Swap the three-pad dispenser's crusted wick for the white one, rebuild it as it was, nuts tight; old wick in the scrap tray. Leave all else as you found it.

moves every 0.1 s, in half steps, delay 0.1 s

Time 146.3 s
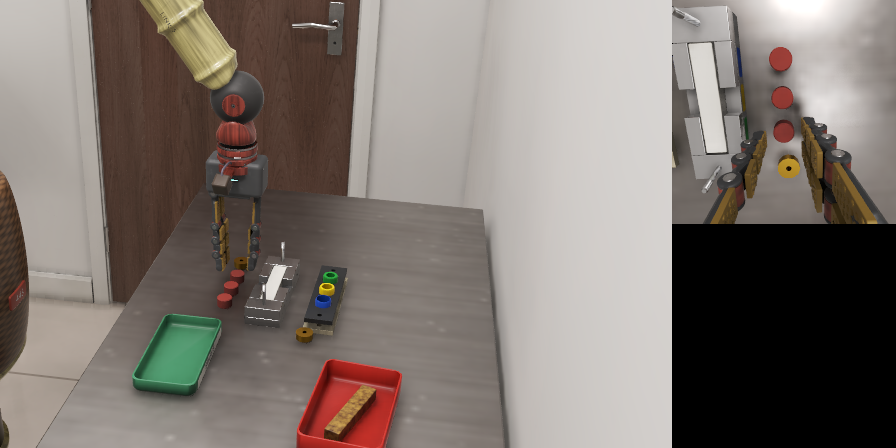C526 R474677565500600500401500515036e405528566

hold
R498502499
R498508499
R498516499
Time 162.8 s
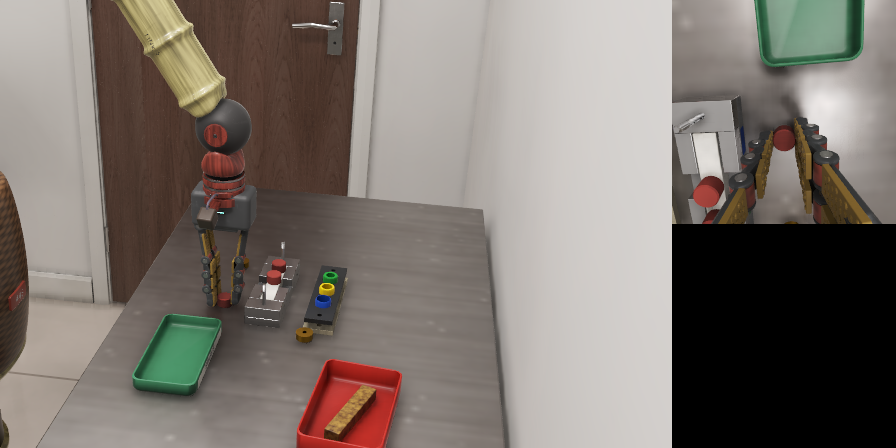C526 R472680545500600500401500515022e405529556

R508442498
R522436496
R537442495
R552462492
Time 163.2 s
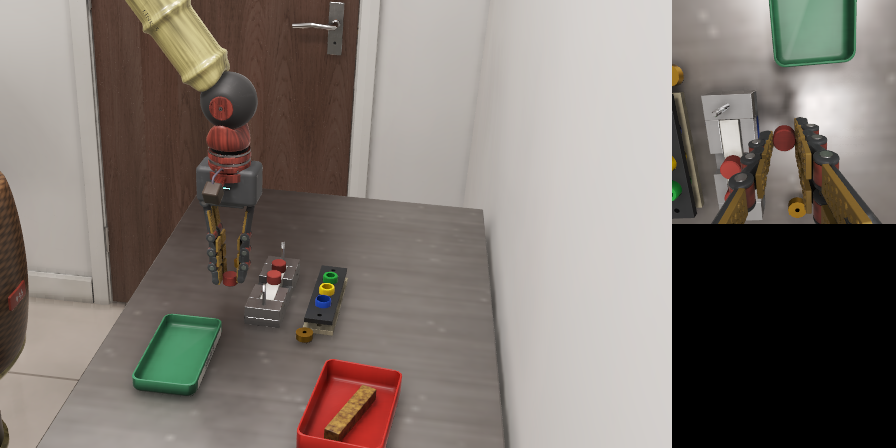C526 R478667544500600500401500515022e402525557

R557488492
R551514494
R542524493
R523524495501500498500
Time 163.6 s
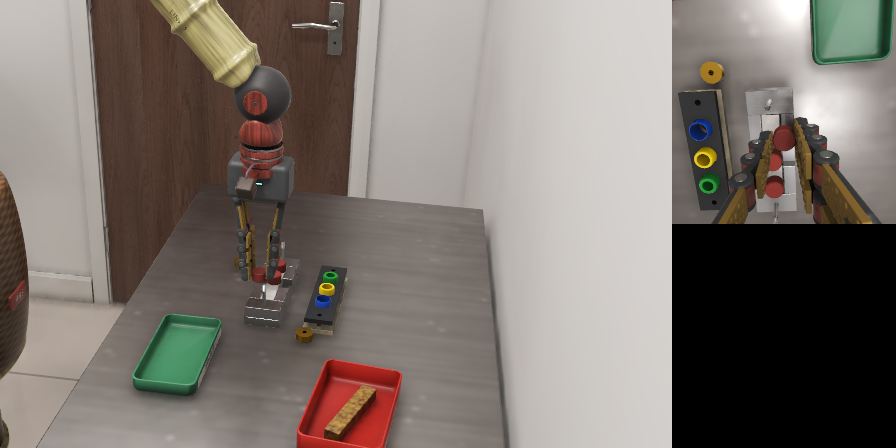C526 R488670543499600500401499514022e409531556

R511516497
R501506498
hold
hold
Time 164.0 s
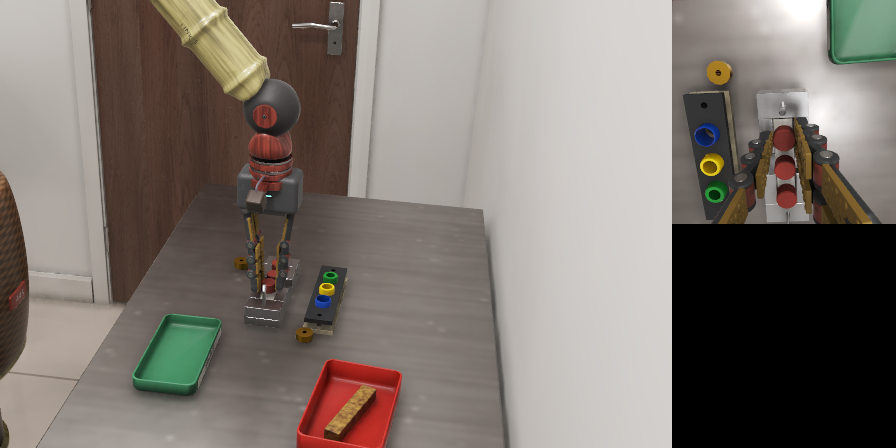C526 R489672543500600500401500514022e411533555

hold
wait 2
R499502502
R499506502
R500506500
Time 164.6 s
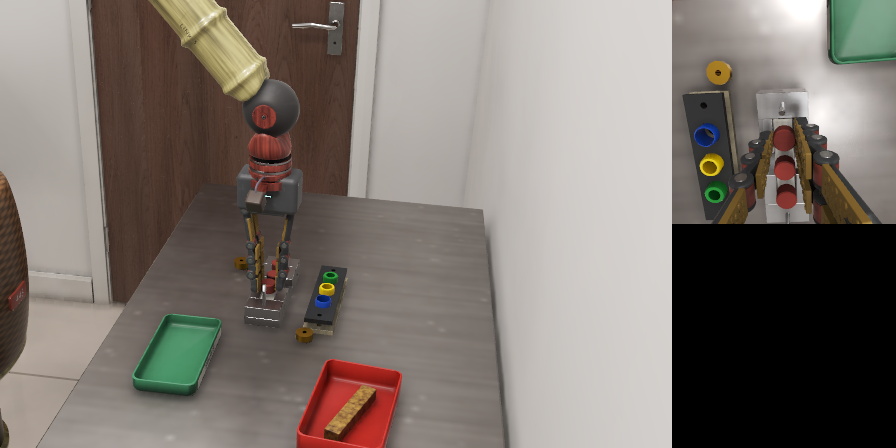C526 R489673543500600500401500514022e412533556

hold
hold
hold
hold
hold
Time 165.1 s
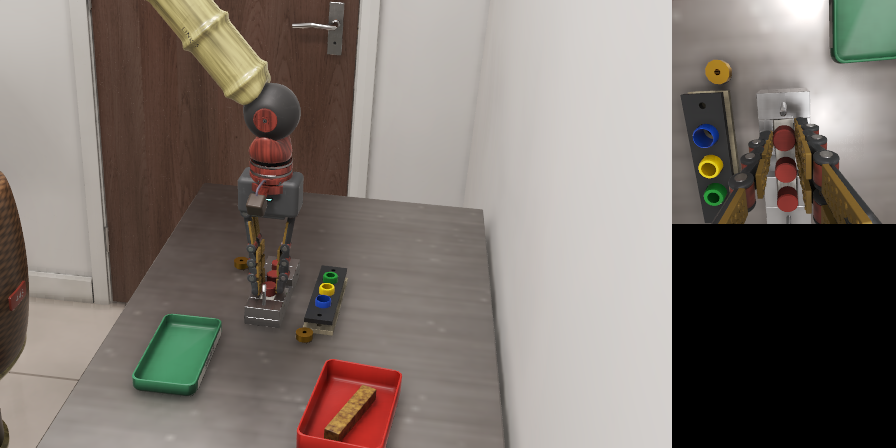C526 R490674543500600500401500514022e412534555

R497498501
hold
R497496501
hold
hold
R498498499500500500511
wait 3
R496496500
hold
